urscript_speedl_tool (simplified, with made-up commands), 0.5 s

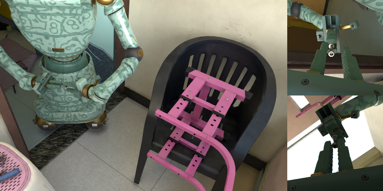R -339 779 880, 90 -26 -35, 28 -27 92, 11. L -295 772 868, -85 26 45, 24 96 -10, 26. Camera 1389, 7 67 74, 100 -10 0

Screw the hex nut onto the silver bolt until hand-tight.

right: speedl(in_tool([0.000, 0.001, 0.001, -0.01, -0.01, -2.07]), a=5)
right: rq_move(237)
left: speedl(in_tool([0.000, 0.001, 0.003, 0.07, -0.14, -1.49]), a=5)
left: rq_move(195)
